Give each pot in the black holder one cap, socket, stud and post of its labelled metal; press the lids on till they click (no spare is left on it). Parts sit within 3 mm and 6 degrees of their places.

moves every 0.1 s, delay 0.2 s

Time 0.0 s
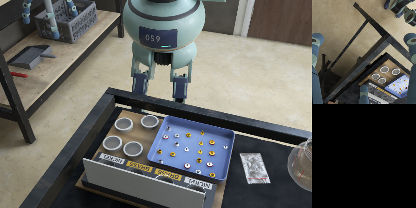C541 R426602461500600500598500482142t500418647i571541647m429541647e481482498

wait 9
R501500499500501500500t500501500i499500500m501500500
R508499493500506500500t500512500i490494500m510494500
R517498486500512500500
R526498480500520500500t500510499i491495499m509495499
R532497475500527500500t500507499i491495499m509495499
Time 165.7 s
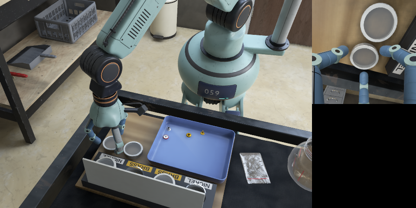C541 R471661396500600501448501415062t500461646i534520646m466519647e523546442

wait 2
Rt500504500i496497500m504498500
hold
Rt500504500m504498500
Rt500504500i496498500m500500499
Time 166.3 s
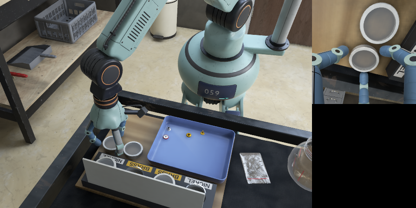C541 R471662396500600500448500415058t500463646i532519646m468519647e523546442

Rt500504501i496498501m500500499
Rt500504500i496498500m499500500
Rt500502500i497498499m504498500
Rt500506498i491494497m511494498
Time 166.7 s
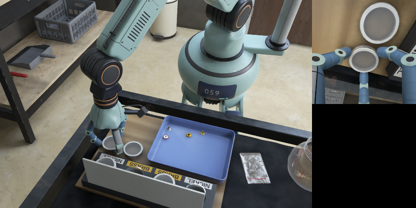C541 R471662396500600500448500415052t500467647i528517647m468518646e523546442

Rt500511496i486490494m517491495
Rt500512495i484490493m517491494
hold
hold
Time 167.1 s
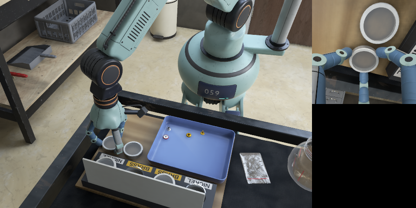C541 R471662396500600500448500415049t500469646i528515646m470517646e523546442

Rm515491495
Ri484492494
hold
R500497500
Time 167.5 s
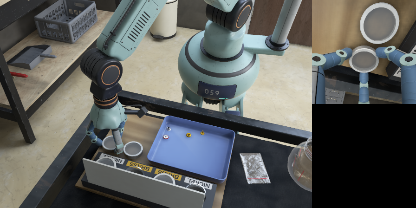C541 R471662396500600500448500415048t500469646i528515646m470517646e523546442

R500490500
R501482498500498500500
R503474496500497500500
R507471487500495500500
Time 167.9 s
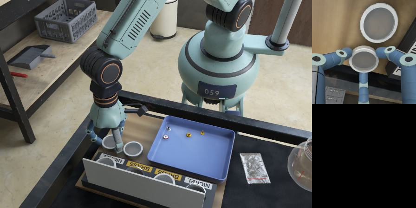C541 R471659396500600500448500414048t500469646i527516646m470517646e525544444

R513472476500492500500
R518478465500490500500
R522488458500490500500
R523498458500491500500
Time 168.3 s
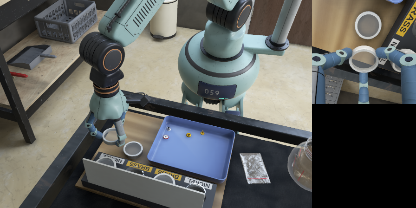C541 R475647388500600500457500410048t500469646i527516646m470517646e529542443

R520501462500492500500
R517503469500493499500t500511497i485491494m516492494
R513505475499495499500
R510507481499497500500
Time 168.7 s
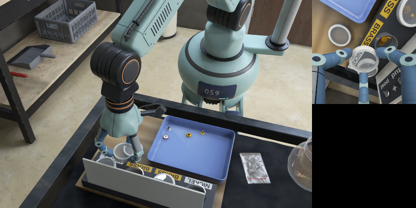C541 R484645371500600501469501405048t500469646i527516646m470517646e531548435

R506508489
R503506495
R500503498
hold
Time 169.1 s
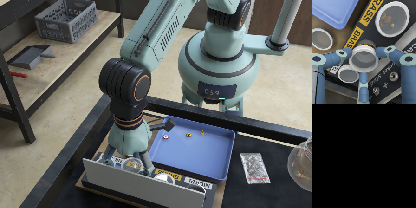C541 R488648364500600500473501404048t500468646i528515646m471517646e531552432

hold
R500500500500499500500
hold
hold
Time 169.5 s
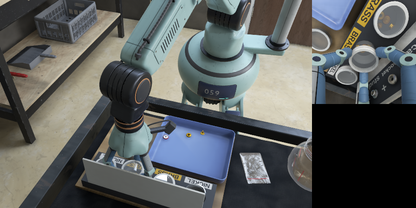C541 R488649363500600500473500404048t500468646i528515646m471517646e531552432

R501503500
R501506500
R501506500
R500504500
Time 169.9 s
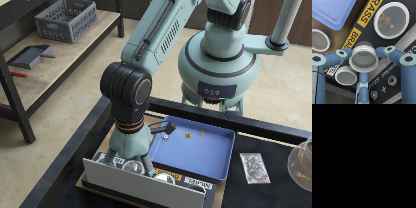C541 R489650363500600500474500404048t500468646i528515646m471517646e531553431

R500504500
R500504500
R500503500
R500503500
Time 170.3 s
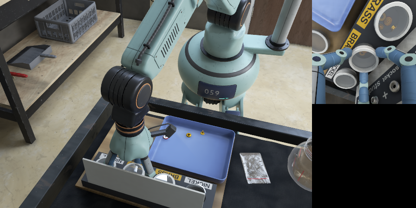C541 R489652363500600500474500404048t500468646i528515646m471517646e531553431

hold
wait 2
R500501500t500520492i475487488m524487489
R500503500t500528487i466482479m534481481
R500506500i465481479m534481480
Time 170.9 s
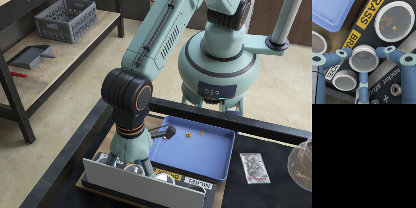C541 R489653363500600500474500404048t500468646i528515646m471517646e531554431

R500506500m535480480
R500507501
R500509500
R500511500
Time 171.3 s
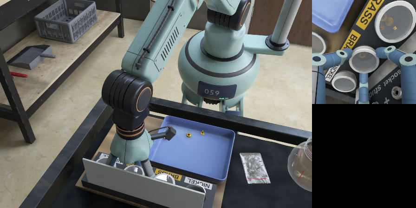C541 R489654363500600500474500404047t500470645i527515645m471516645e531554430

R500513500
R500515500
R500517500
R500501500
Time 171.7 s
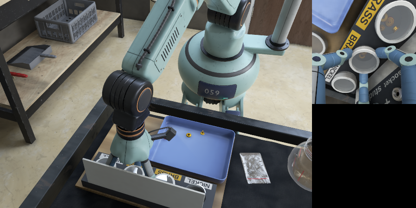C541 R489655363500600500474499404047t500470645i527515645m471516645e531554430

hold
hold
R500500500
hold
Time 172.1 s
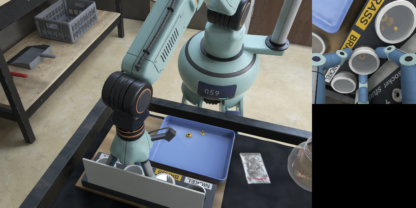C541 R489655363500600500474500404047t500470645i527514645m470515645e530555430

hold
R500498501
R500497501
hold
R500499500
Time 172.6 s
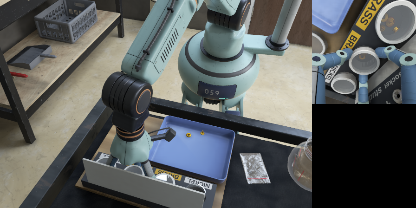C541 R489654364500600500474500404047t500470645i527514645m470515645e531554430

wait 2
Rt500520492i473485486m528485487
R500499500t500507498i490495497m510495497
R500498500t500499500i501500500m499500500
R500497500t500497500i502501500m498501500
R500492502500501500500t500496500i503502500m497502500
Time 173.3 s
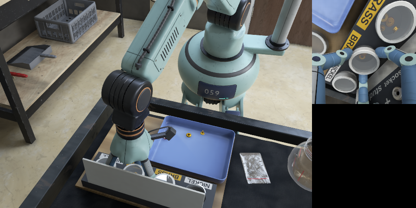C541 R489654364500600500474500404048t500469645i528515646m469516646e531554431

R500487506500502500500
R499486517500504500500i503502500
R497489528500506500500t500497500i503502500m500501500
R496493538500508500500t500497501i502502501m500501501
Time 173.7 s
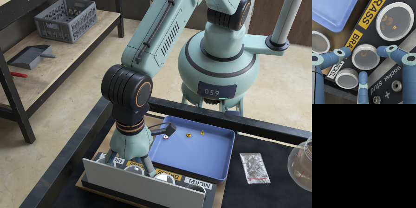C541 R489650366500600500472500404056t500465645i531517646m466518646e532550434

R496498545500510500500t500497501i501502501m500502501
R496505542500510500500
R497510533500508500500m500501500
R498513519
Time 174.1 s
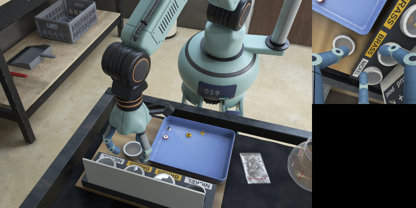C541 R487647383500600499459499409061t500461646i534519647m466519647e534540443

R499513509501502500500t500499500
R500509503
hold
hold
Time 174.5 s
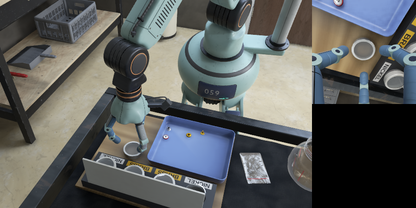C541 R486653390500600500454500411062t500461646i534519647m466520647e533539444

hold
R500506499
R500512499
R500516499
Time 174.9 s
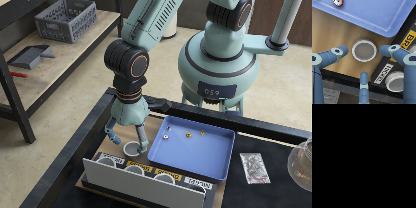C541 R486654390500600500454500411062t500460646i534519647m466520647e533540444

R500517500
R500513500
R500509499
R500505500
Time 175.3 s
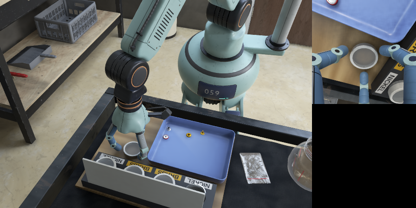C541 R486660390500600500454500411062t500460646i534519647m466520647e531542441

hold
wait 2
Rt500504500i495497500m504497500
hold
Rt500504500i495497500m504497500
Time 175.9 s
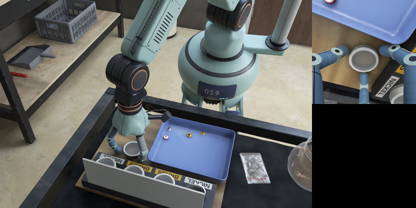C541 R486662390500600500454500411062t500461646i534520647m466520647e531543441

Rt500504500i495497500m504498500
Rt500504500i495497500m504498500
Rt500499500i499499500m501500500
Rt500504499i493496498m507496498
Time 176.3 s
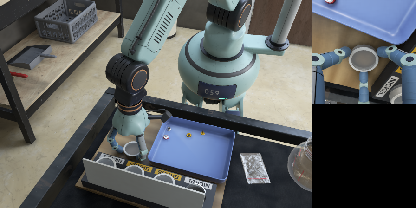C541 R486662390500600500454500411052t500465647i529517647m470517647e531543441

Rt500510497i486492495m513493495
Rt500514496i482490493m517490493
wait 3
R500493500
R500485499
R503476497500499500500
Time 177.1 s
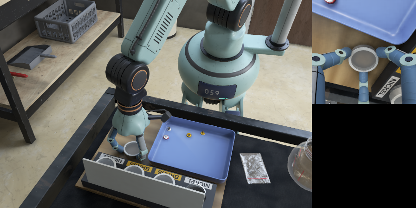C541 R486661390500600500454500411049t500467646i528516646m472516646e531542441

R508470492500498500500
R518470482500497500500
R528475471500497500500
R536486463500497500500
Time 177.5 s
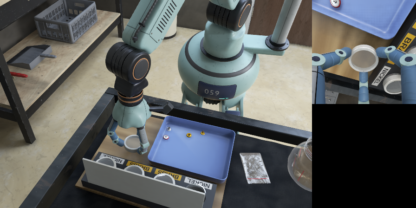C541 R489650388500600500455500410049t500467646i528516646m472515646e536538444

R541494458500496499500
R541499458500495499500
R539501460500496500500
R535501465500497500500
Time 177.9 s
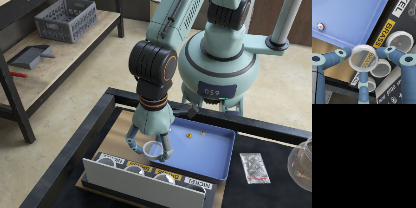C541 R505645371500600500461500408049t500467646i528516646m472515646e542541438

R531501468499497499500
R525504474499498499500m517492494
R520506480499498500500
R512507487
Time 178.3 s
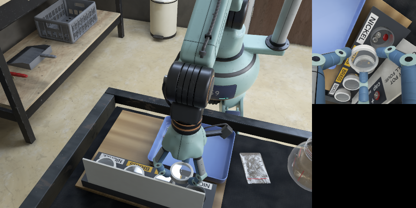C541 R520645356500600500465500406049t500467646i528516646m472515646e546547430

R506508493
R502505497
R501502499
hold
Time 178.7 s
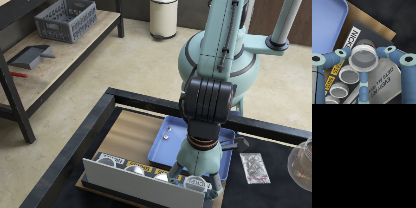C541 R524649351500600500466500406049t500467646i528516646m472516646e547550428

hold
R500503500
R501505500
R501506500
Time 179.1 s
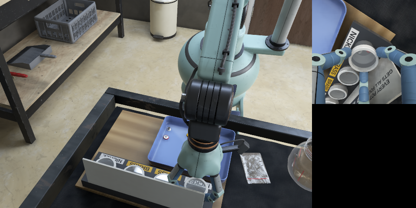C541 R525649350500600499466499406049t500467646i528516646m472516646e547550427

R500505501
R500504500
R500503500
R500503500
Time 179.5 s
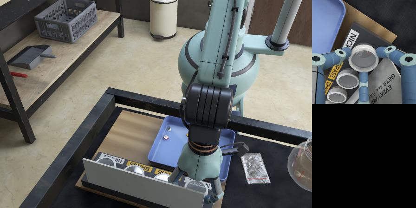C541 R525652351500600500466500406049t500467646i528516646m472516646e547551427

R500503500
hold
R500502500501500499500i482492493m516492495
hold
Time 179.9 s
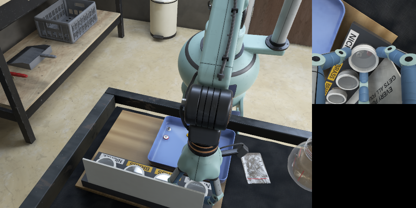C541 R525652351500600499466499406048t500467646i528515646m472516646e547551427

hold
hold
R500499500
R500495500
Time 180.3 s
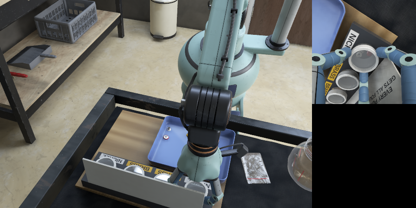C541 R525652351500600500466500406048t500467646i528516646m472516646e547552427

hold
R499498500
R499502500
R500504500
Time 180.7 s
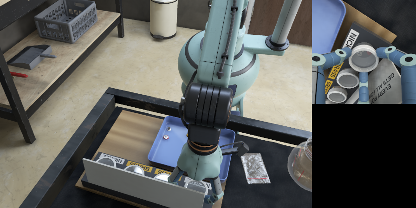C541 R525651351501600500466500406049t500467646i528516646m471516646e547551427

R500505500
R500504500
hold
hold
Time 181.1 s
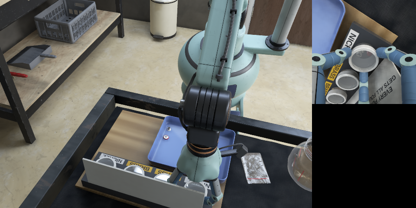C541 R525652351501600500466500406049t500467646i528516646m471516646e546552426

hold
R500502500t500520493i474486488m526486488
R500504500t500528487i465480479m536481479
R500505500i464480478
R500505500
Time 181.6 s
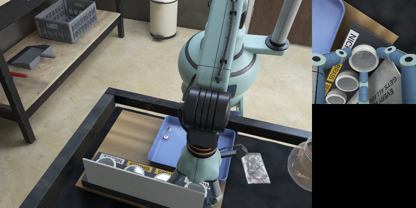C541 R525653351501600500466500406047t500469646i527516646m472516646e546552426

R500507500m536480479
R500509499
R500511500
R500513500
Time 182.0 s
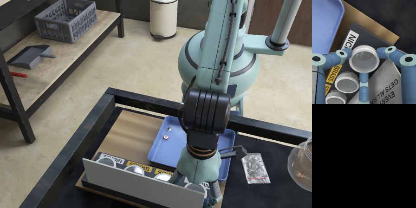C541 R525654350500600500466500406047t500469645i527516646m472516646e546553426

R500514500
R500516500
R500501499
hold
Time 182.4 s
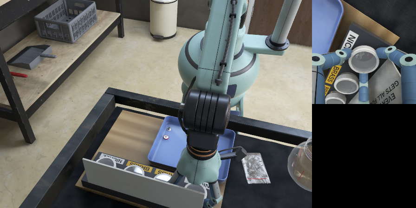C541 R525655351500600499466499406047t500469645i527515645m472515645e546553425

hold
R500500500
hold
hold
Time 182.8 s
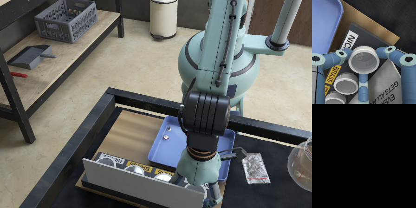C541 R525655350501600500466500406047t500469645i527516646m471515646e546553425

R500498501
R500497501
hold
hold
Ri465480478m537481478
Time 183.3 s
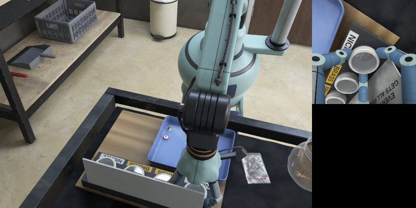C541 R525654351501600500466500406047t500469645i527516646m471515646e546552426

hold
Rt500521492i472484486m529485486
Rt500507498i490494497m511494497
R500499500t500499500i501501500m499500500
R500498500t500497500i502502500m497501500
R500497500t500496500i503502500m496502500
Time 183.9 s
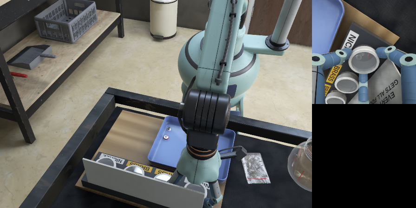C541 R525654351501600500466500406049t500468645i528516646m471515646e546552426

R501492502t500482501i515509500m485510500
R502485505t500474501i523513500m478514500
R504478511t500480501i519511500m483512500
R506473519t500490500
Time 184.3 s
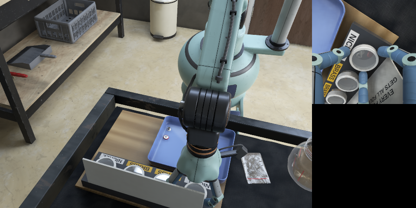C541 R525651351501600500466500406072t500455646i537522647m461521647e547550428

R510470530
R513469538
R515467542
R515468541
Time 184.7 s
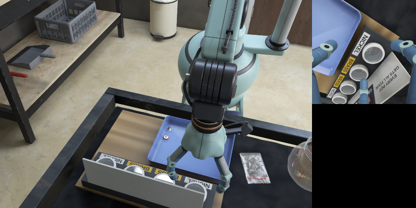C541 R528639361500600500466500406104t500440647i552530647m448530647e551537440

R513472537
R511477530
R508482523
R505488515
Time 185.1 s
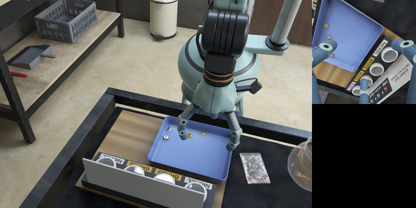C541 R534626378500600499466499406104t500440647i552530647m448530647e556525457

R502494508
hold
hold
hold
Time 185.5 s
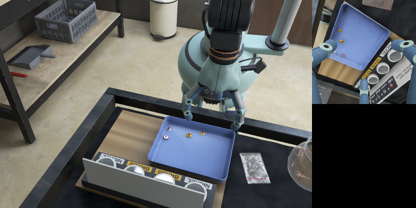C541 R536621384501600500466500406104t500440647i552530647m448530647e557523461

hold
hold
hold
hold
